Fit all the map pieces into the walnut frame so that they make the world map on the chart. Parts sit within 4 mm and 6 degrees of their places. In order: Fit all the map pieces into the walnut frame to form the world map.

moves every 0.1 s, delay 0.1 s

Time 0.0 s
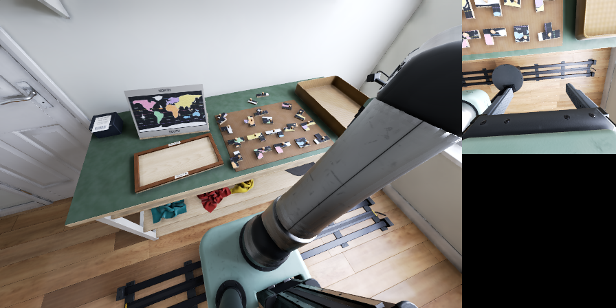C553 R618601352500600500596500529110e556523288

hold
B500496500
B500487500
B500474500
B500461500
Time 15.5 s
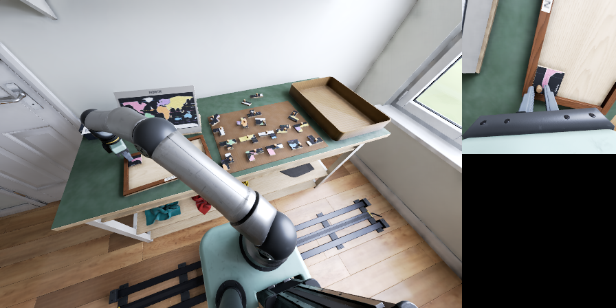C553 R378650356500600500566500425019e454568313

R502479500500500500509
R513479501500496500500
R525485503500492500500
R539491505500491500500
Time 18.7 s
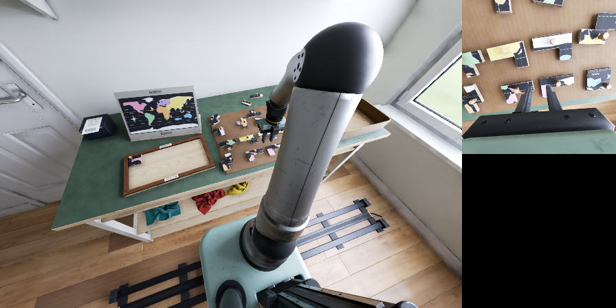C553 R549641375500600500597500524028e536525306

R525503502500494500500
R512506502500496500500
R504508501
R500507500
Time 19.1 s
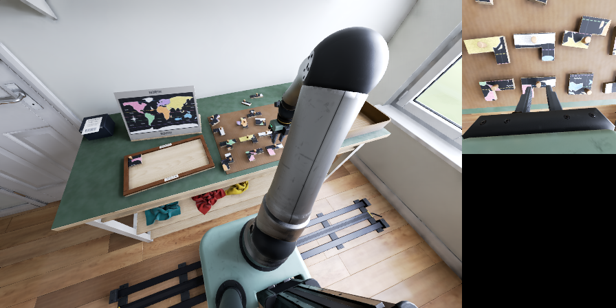C553 R556643376499600500595501530028e539526308

R500504500
R500502500
hold
hold
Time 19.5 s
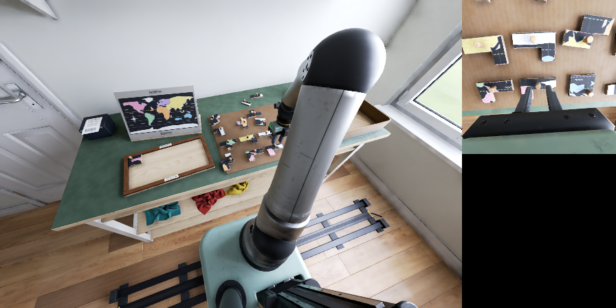C553 R556645376500600500595500530028e539527310

hold
R499506499
R498513498
R499514499
R500510500
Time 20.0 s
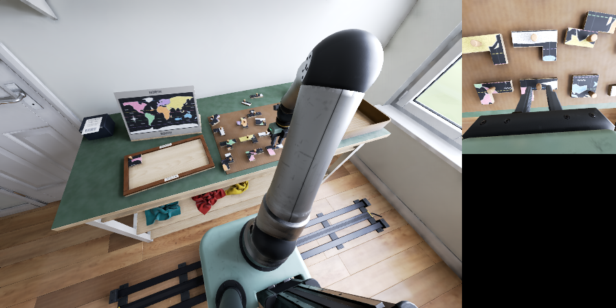C553 R555649375500600500595500530028e540528312

R500506499
hold
hold
R500499501500500500472
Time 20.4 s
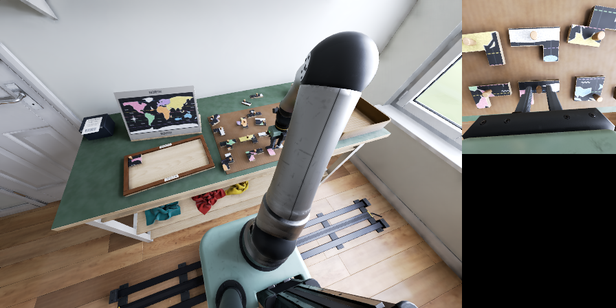C553 R555651375500600500595500530028e540529313

hold
R499500500
hold
hold
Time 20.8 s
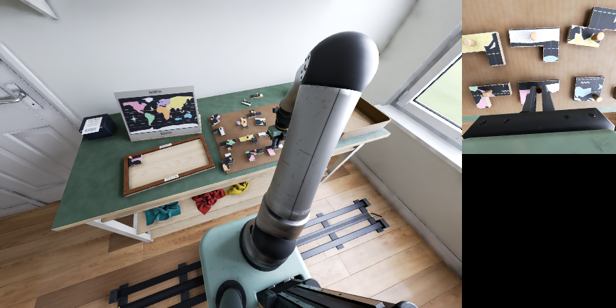C553 R555651375500600500595500530010e540529312

hold
R500488500
R498477500
R488475498
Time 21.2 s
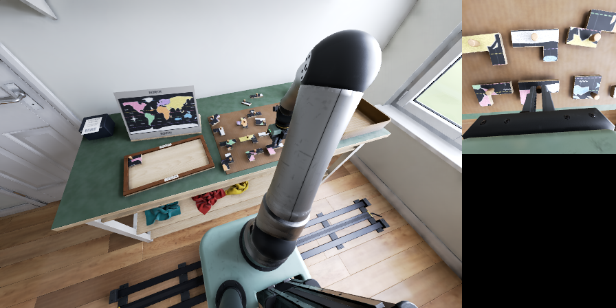C553 R555646375500600500595500530010e539527309

R475479498
R460485497500499500500
R450492496
R447495496500499500500
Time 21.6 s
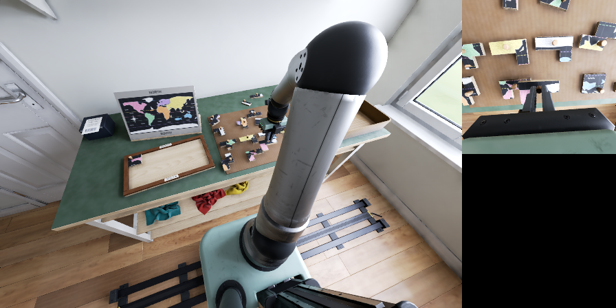C553 R541639374500600500595500531010e534524304

R447496497500498500500
R447498496
R447499496
R447498496500499501500
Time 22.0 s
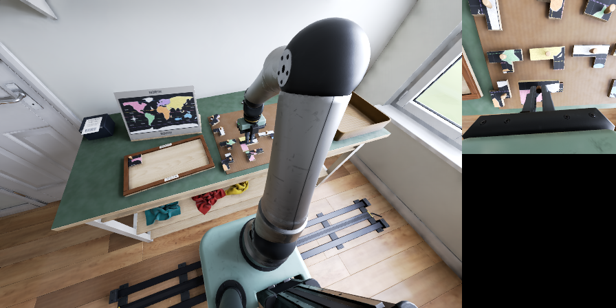C553 R514637372500600500595500532010e525523302

R446498497
R447499497500499500500
R447499496
R447499496500499500500
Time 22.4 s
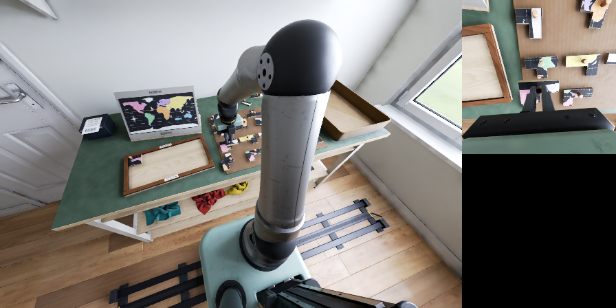C553 R490637370501600500594500534010e519524304

R446500497500498501500
R447500496
R447500496500499500500
R446500496
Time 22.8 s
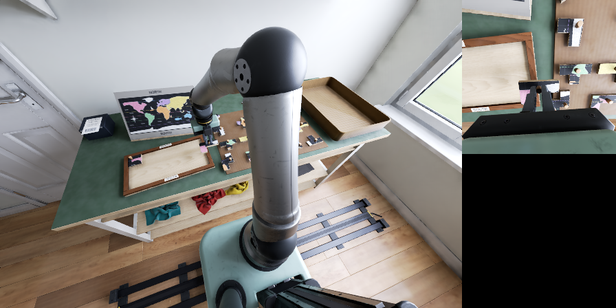C553 R466637369500600500593500536010e510527308

R447501496500499500500
R447501496
R447502497500499501500
R447503497500498501500e476517513
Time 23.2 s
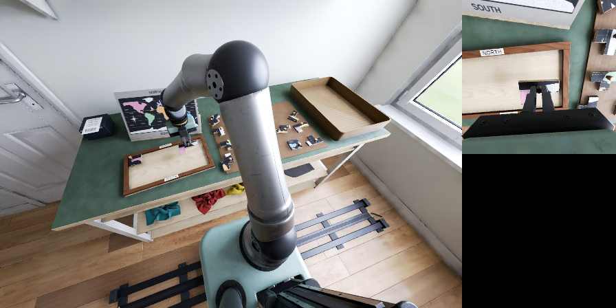C553 R445637367501600500593500537010e501531312

R447502496e474519512
R447502496e471520510
R447503496501499500500
R447505497
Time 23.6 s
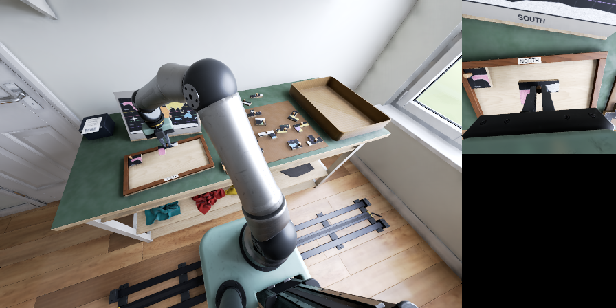C553 R418638366501600500592500538010e485542318

R449506497500499501500
R461509497500499501500
R475513498
R487514499500499500500
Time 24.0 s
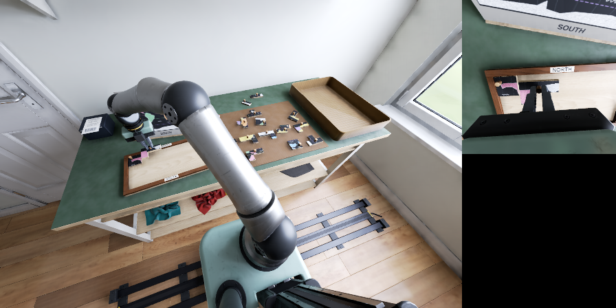C553 R401642364500600500592500539010e473552321

R497512500
R500508500
R500504500
hold
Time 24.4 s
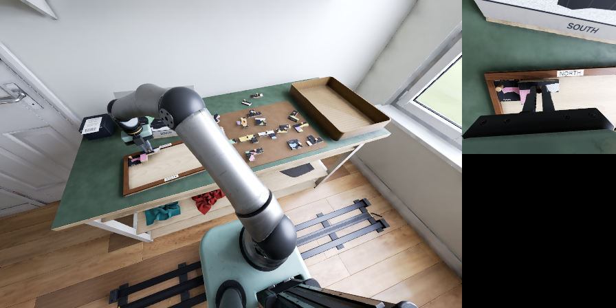C553 R400646364500600500592500540010e472554321

hold
hold
R501502500
R501504500
R501506500
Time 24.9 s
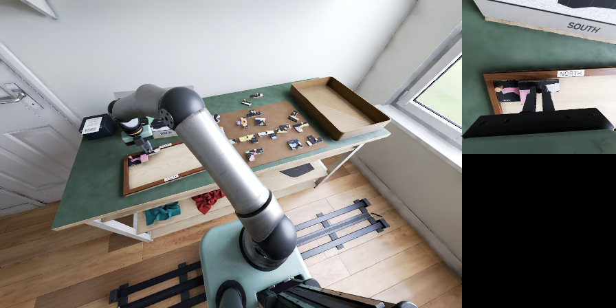C553 R400647364500600500592500540010e472554321

R501506500
R499505500
R498504500
R498503500
